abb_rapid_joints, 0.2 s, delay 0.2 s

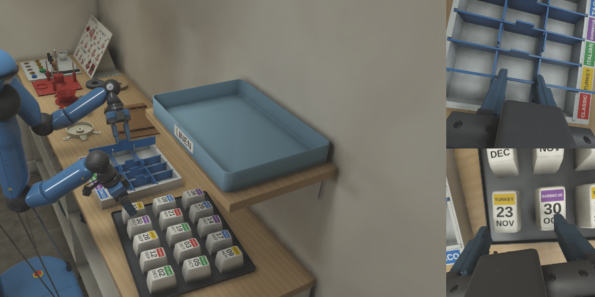R joints 30 -7 135 12 -107 -24, 397 -350 110, 39 0 -92, -1 -100 0, 94. L joints -6 20 100 38 -113 -66, 522 41 128, -3 -57 -82, -100 0 4, 39. Torso joints 712. Base. Camera 21 -1544 1141, 45 71 -54, 86 -51 6
T_ROB_R: MoveAbsJ [30.1,-7.1,134.7,11.8,-107.2,-24.3], vmax, fine, tool0;
T_ROB_R: g_MoveTo 94.0;
T_ROB_L: MoveAbsJ [-6.1,19.9,99.9,37.9,-112.6,-65.8], vmax, fine, tool0;
T_ROB_L: g_MoveTo 38.9;
Set_torso [711.6];
Set_base [0.0,0.0,0.0];

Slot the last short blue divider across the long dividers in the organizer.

T_ROB_L: MoveAbsJ [-5.6,18.9,97.0,37.6,-109.9,-68.9], vmax, fine, tool0;
T_ROB_L: g_MoveTo 31.4;
